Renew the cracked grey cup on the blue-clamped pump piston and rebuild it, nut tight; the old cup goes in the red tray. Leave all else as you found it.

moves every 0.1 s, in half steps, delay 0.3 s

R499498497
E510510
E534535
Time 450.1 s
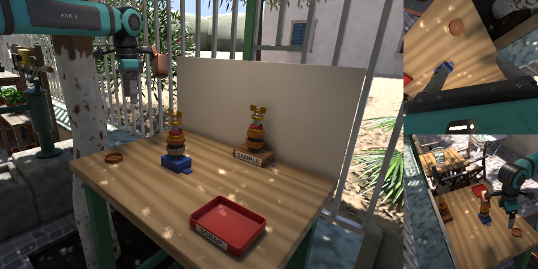C521 R440545448500600500456500590110

E563564
E583584
E581582
E558559
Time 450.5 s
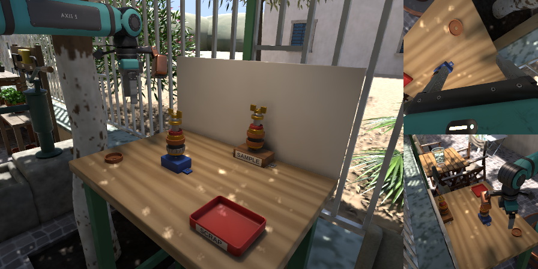C521 R440545448500600500456500590110

hold
hold
hold
hold
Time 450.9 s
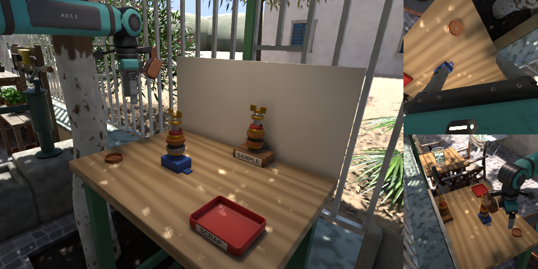C521 R440545448500600500456500590110

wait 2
R505484494500500500465
R516470486
R543462468
R568468449
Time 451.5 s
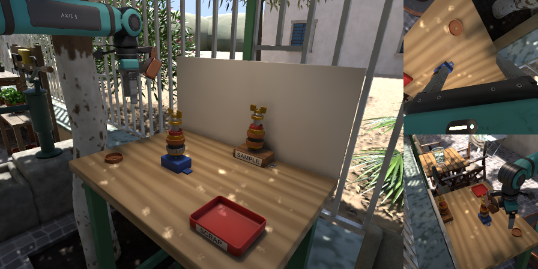C521 R440545448500600500456500590110

R587478438
R594490433
R596500432
R597506430
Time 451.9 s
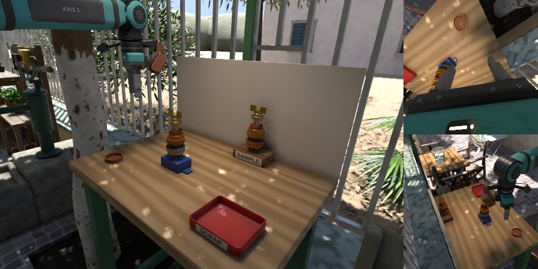C521 R447540443500600500456500590075

R596514432501500498500
R596520432
R590528435
R583532441
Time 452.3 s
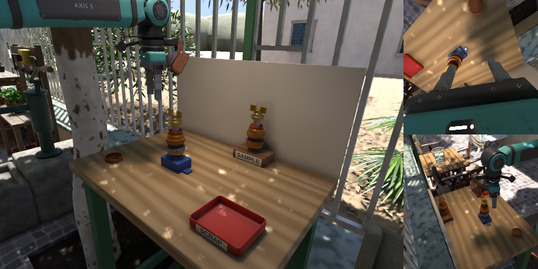C521 R465539431499600500456500590075

R557532457
R533526474
R512516490
hold
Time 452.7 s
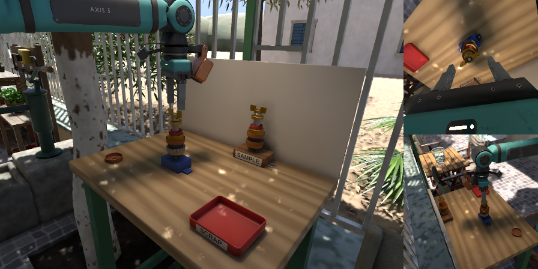C521 R482544419500600501456499590075

hold
hold
hold
hold
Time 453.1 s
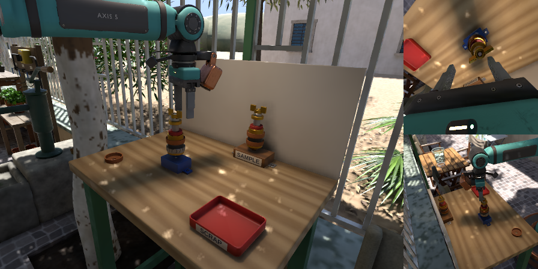C521 R487548416500600501456499590075

hold
R497496496
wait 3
R491498500500502500500
R480498499
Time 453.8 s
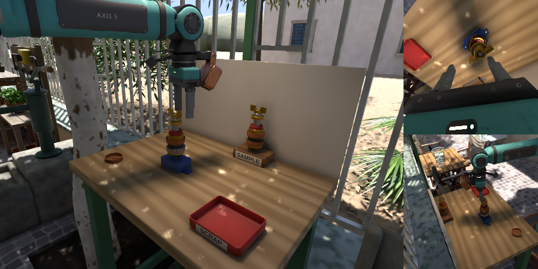C521 R486547415500600500456500590075

R454498484500504500500
R437498465500504500500
R452496437500504500500
R492496423500504500500
R547498445500504500500
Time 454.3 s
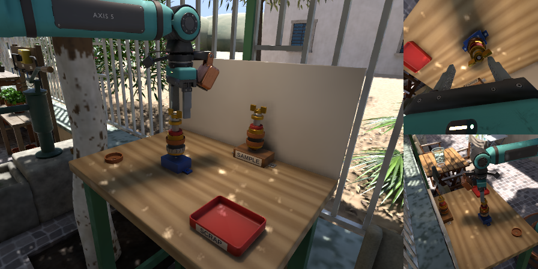C521 R482548414500600500457500590075

R582498484500504500500
R578498537500504500500
R545498568498506499500
R485496570498506499500
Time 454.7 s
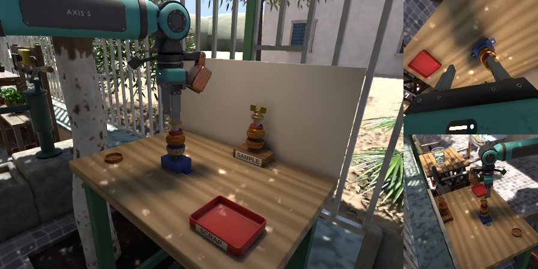C521 R480547404500600501460499591075

R435496547
R410494498501504498500
R417496454503504499500
R463496425502506501500
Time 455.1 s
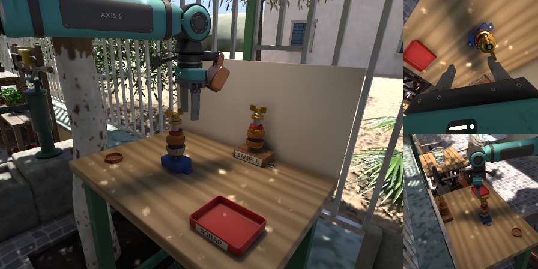C521 R490548413500600500462500593074

R518496425
R567498463499504502500
R587498506499504502500
R565500551498504499500
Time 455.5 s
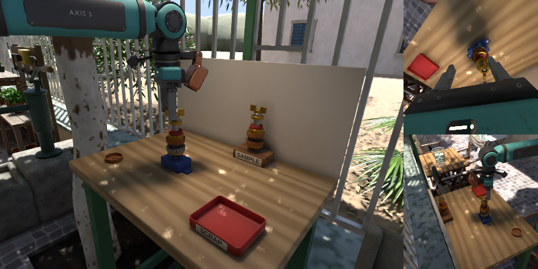C521 R476547408501600501465500594076

R523498572499506497500
R460496560
R418494530501506498500
R410494479
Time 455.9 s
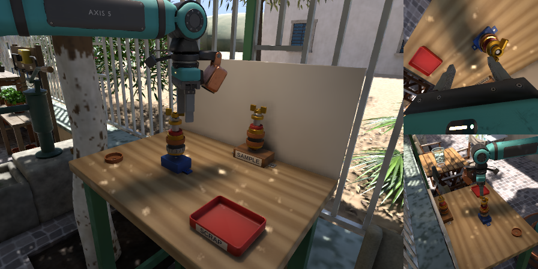C521 R489547407499600500467499595075

R431496440502504501500
R487496425501504502500
R542498437499504502500
R580500482499504502500
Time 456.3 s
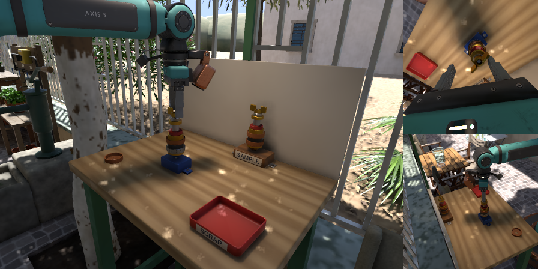C521 R477547412501600500471500596075

R585500524500504500500
R547498561500506500500
R497496572499506498500
R437494550
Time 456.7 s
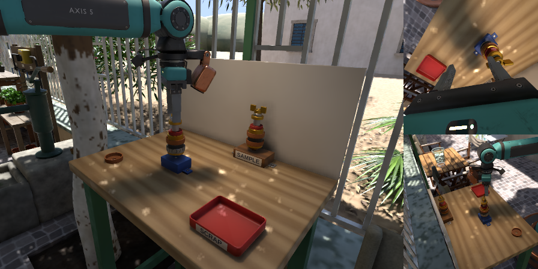C521 R485546404499600501473499596075

R406494511500504498500
R417496461502506500500
R453496431
R514498429500504500500
